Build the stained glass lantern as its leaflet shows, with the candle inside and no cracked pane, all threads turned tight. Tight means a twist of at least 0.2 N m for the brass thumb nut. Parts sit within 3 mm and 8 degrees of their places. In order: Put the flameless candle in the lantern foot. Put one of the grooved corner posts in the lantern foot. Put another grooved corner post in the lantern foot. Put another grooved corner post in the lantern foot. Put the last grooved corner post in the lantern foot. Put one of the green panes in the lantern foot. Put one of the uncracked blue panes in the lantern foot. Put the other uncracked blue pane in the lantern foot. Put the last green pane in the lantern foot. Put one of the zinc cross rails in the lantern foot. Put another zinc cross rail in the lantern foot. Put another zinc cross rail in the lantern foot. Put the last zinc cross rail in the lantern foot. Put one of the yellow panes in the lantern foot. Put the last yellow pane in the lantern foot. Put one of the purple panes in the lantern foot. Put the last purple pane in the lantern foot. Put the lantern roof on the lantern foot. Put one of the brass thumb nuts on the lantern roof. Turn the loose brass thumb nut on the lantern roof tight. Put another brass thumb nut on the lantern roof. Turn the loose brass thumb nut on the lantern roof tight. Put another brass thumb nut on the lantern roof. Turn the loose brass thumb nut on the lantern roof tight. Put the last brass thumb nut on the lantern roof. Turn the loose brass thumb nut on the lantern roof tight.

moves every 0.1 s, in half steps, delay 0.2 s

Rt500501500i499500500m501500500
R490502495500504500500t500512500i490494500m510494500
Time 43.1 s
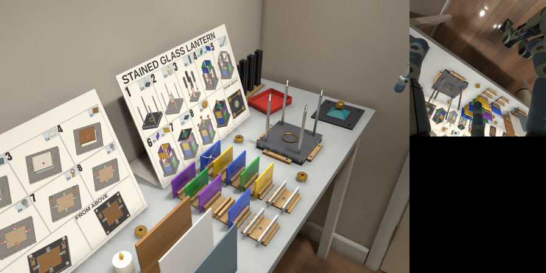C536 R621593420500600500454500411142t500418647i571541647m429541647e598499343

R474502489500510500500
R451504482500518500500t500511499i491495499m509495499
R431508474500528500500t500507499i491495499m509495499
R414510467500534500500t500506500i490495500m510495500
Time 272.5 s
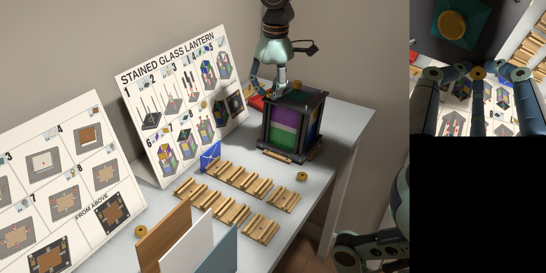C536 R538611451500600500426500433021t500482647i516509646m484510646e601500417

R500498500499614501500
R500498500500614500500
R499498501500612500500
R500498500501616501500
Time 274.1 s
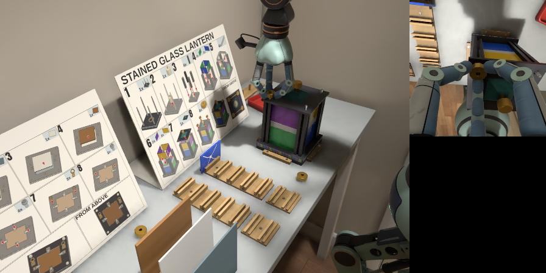C536 R538611451500600500593500537021t500482647i516510646m484510646e601500417

R501498499500540500500t500499500i501500500m499500500
R500498500500472500500t500497500i503502500m497502500
R500498500500414500500t500495500i504503500m496502500
R500500500500390500500t500494499i504502499m495503500
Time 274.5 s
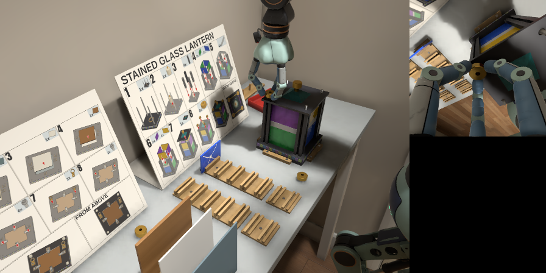C536 R538611451500600500598500479023t500481647i517510647m483510646e601500417

R500500500500384500500t500496500m497502501
R500500500500384500500m499501500
R500500500500386500500i501500500
R500500500500386500500t500501500
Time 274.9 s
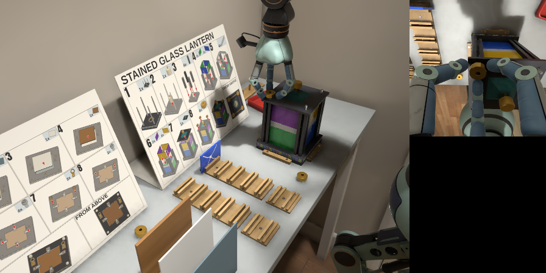C536 R538611451500600500586500552033t500475647i521512646m479513646e601500417

R500500500500386500500
R500500500500384500500
R500500500500386500500
R500500500501384499500
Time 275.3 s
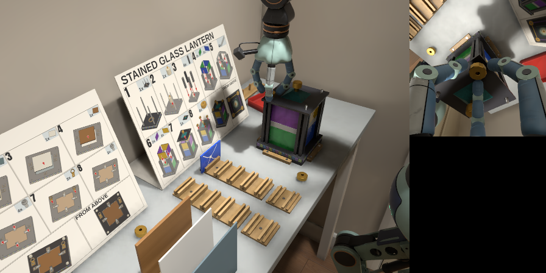C536 R538611451500600500516500599033t500475647i521512646m479513646e601500417

R500500500501384499500
R500500500499386499500
R500500500499384499500
R500500500500386500500
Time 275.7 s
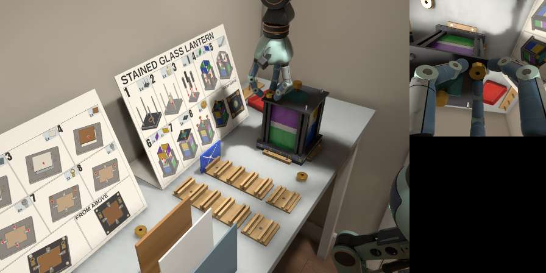C536 R538611451500600501435499576033t500476647i521512646m479513646e601500416

R500500500500386500500
R500500500500386500500
R500500500500386500500
R500500500500386500500
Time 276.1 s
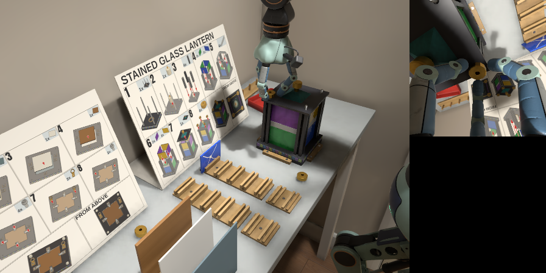C536 R538611451500600500400500498033t500476647i521512646m479513646e601500417

R500500500501384499500
R500500500501386499500
R500500500500388500500
R500500500500388500500
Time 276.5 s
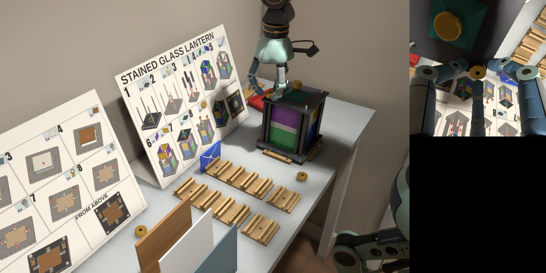C536 R538611451500600500438500422033t500476647i521512646m479513646e601500416

R500500500500384500500
R500500500500386500500
R500500500500392500500t500505500i496498500m504498500
R500500500500420500500
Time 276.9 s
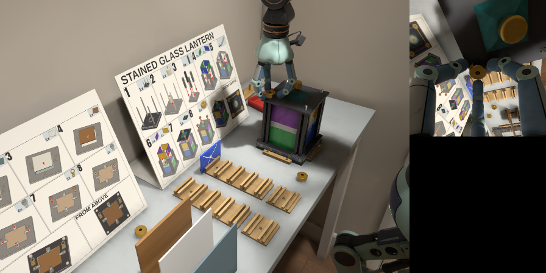C536 R538611451500600500519500402033t500476647i521512646m479513646e601500417

R500500500501454499500t500505500m503497500
R500500500500480500500t500506500i496498500m504497500
R500500500500494500500t500501499i496498500
Rt500500499i501500500m504498500
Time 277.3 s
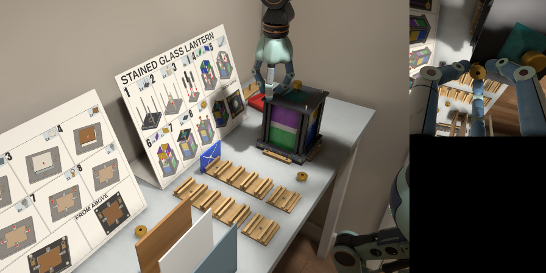C536 R538611451500600500572500430026t500480647i518511646m482511646e601500417

Rt500506497i495496497m506496497
R500500500500508500500t500513495i488493493m512493493
R500500500500550500500t500515494i485491492m514492491
R500500500500592500500t500511496i488494495m511493494
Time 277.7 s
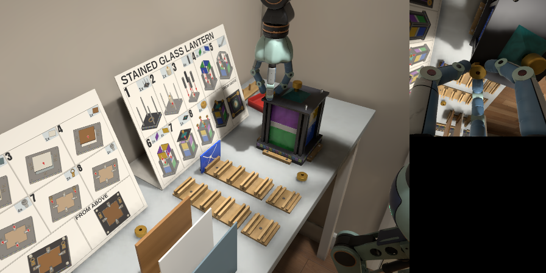C536 R538611451500600500574500432024t500480647i518510646m483510647e601500417

R503500500500610500500t500511495i487493494m511492494
R501500499500614500500t500512495i485492493m513491493
R501500499500616500500t500514493i484491491m515490491
R501500499500616500500t500515493m516490490
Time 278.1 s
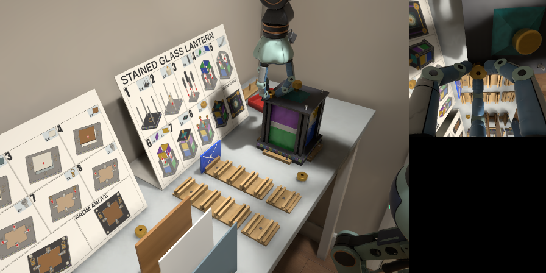C536 R538611451500600500525500403021t500482647i517509646m484510646e601500417

R501500499500614500500
R500500500500616500500
R500500500500616500500
R500500500501614501500
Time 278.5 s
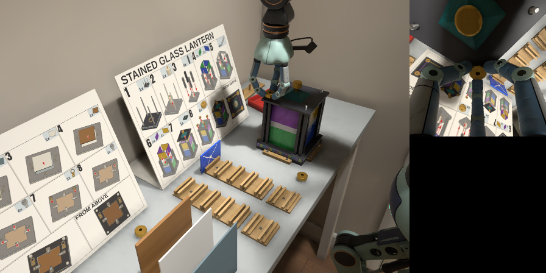C536 R538611451500600500442500419021t500482646i516509646m484509646e601500417

R500500500501614501500
R500500500499616501500
R500500500499614501500
R500500500500614500500
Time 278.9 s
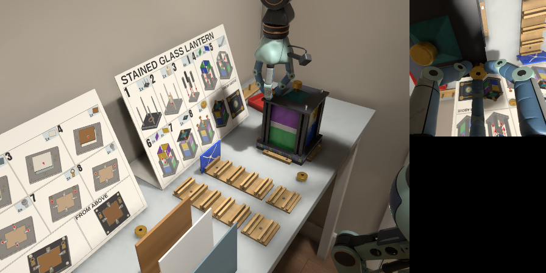C536 R538611451500600501400500493021t500482646i516509646m484509646e601500417

R500500500500614500500
R500500500501616501500
R500500500501616501500
R500500500500614500500
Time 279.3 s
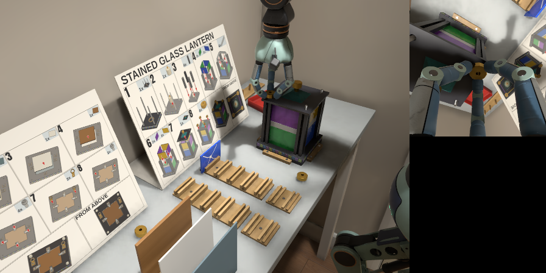C536 R538611451500600500430500571021t500482646i516509646m484509646e601500417

R500500500500616500500
R500500500500616500500
R500500500500614500500
R500500500501614501500
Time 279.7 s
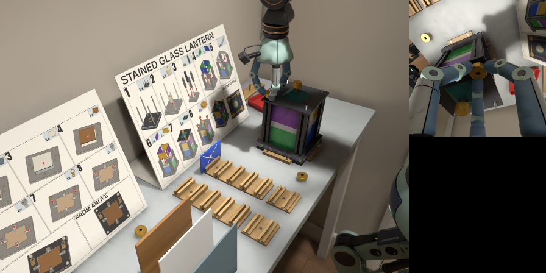C536 R538611451500600500510500599021t500482646i516509646m484509646e601500417

R500500500501616501500
R501500501500614500500
R501500501500614500500
R500500500500610500500t500511495i488493494m512492494
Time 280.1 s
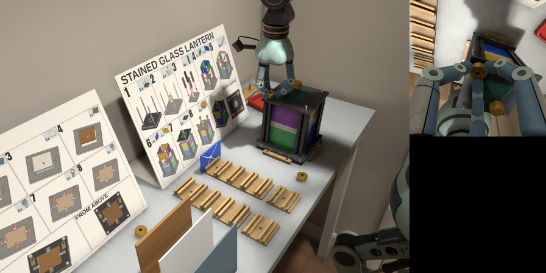C536 R538611450499600500583500556021t500482646i516509646m484509646e601500417

R501500499500578500500t500504498i496497498m504497498
R501500499500538500500t500499500i501500500m499501500
R500500500500474500500t500497500i503502500m497502500
R500500500501416499500t500496500i503503500m496502500
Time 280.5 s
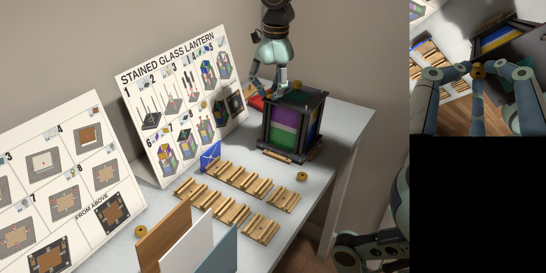C536 R538611451499600500599501484021t500482647i517509646m484509646e601500417

R500500500501390499500
R500500500499384499500i501500500m499501500
R501500501499384499500t500498500i501500500m499501500
R500500500500384500500
